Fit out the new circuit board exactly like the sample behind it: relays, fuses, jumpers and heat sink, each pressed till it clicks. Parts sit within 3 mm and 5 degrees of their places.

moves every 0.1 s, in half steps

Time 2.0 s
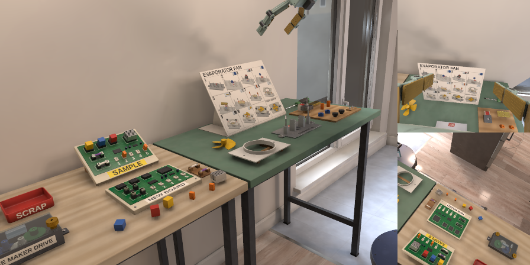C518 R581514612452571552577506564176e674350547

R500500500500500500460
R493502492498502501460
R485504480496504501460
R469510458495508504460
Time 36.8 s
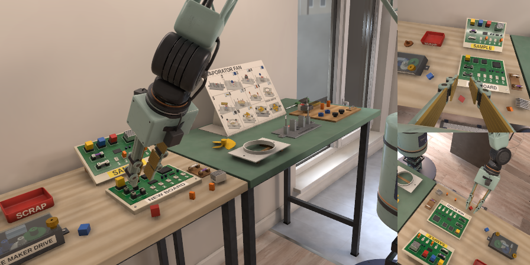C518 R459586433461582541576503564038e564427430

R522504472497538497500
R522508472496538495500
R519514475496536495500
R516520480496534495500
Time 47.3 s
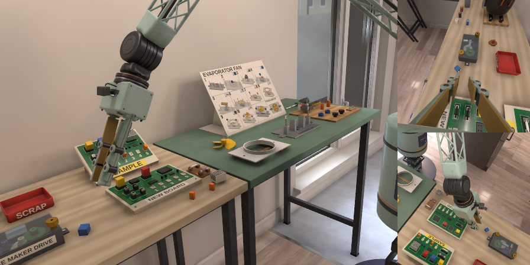C518 R432586436466585460430505571031e548433472

R484500472508462499500
R486500471510464499500
R484502472514464497500
R485500469516464497500
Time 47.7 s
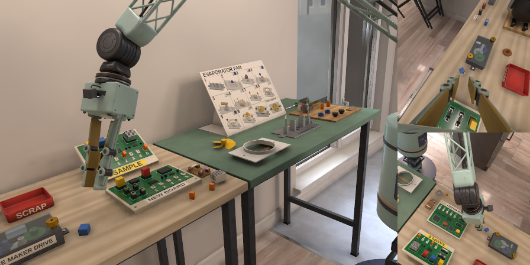C518 R429586430479590461413501549031e543440469

R485500467516464499500
R484500470516466499500
R483502468521466499500
R482504466523468499500
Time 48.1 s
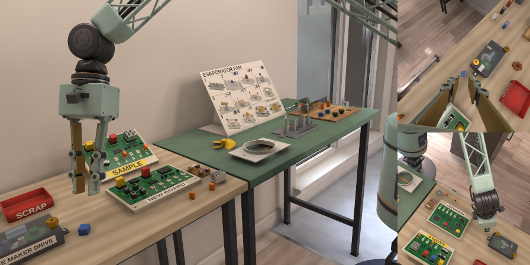C518 R426586423489595470403497525031e538448462

R484508465525470498500
R483512468525470498500
R487524475527472497500
R492534484526476496500
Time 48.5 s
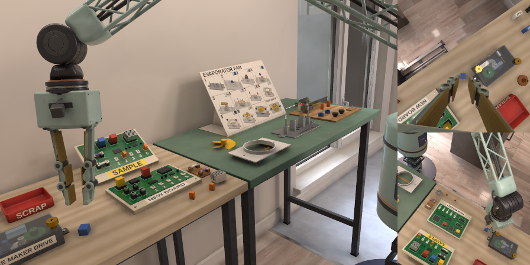C518 R423589418497599486400497504031e533458451

R497536491524482496500
R499534498522486497500
R500528500514492497500
R500524500
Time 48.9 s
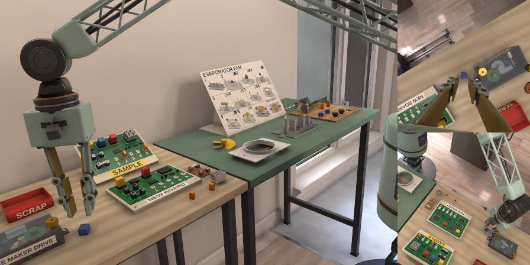C518 R423596417500600498400500495031e530467444

R501516502
hold
R500504500
hold
hold
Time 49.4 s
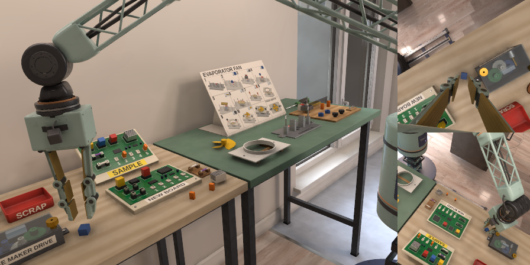C518 R423597417500600498400500495031e529468443

R499510498
R501520497
R501534497
R502538499500498500500
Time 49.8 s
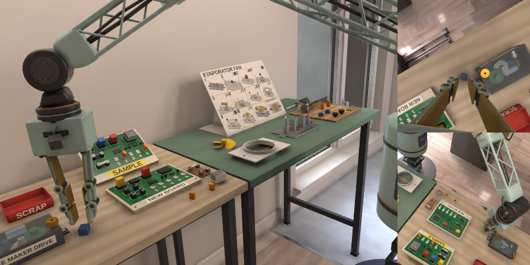C518 R423601417500600498400500495031e529470443

R500532500
R500520500
R500508500
R500506500
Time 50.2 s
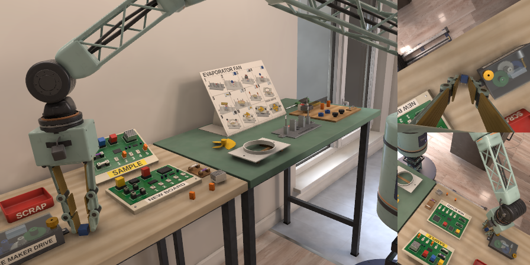C518 R423606417500600498400500494031e527472443

hold
hold
R500498500500500500469
hold
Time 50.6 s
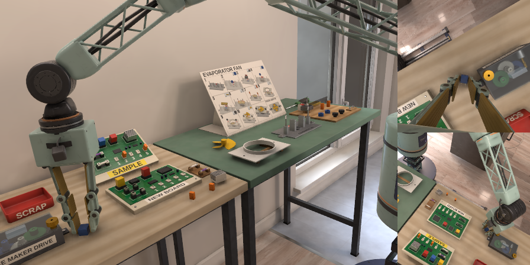C518 R423606417500600498400500494028e527472443

R500500500
hold
hold
hold
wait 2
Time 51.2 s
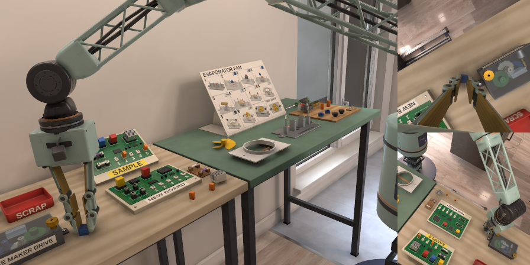C518 R423606417500600498400500494020e527472443

R500488500
R500470500500502500500
R500438500500504500500
R503418501500508500500
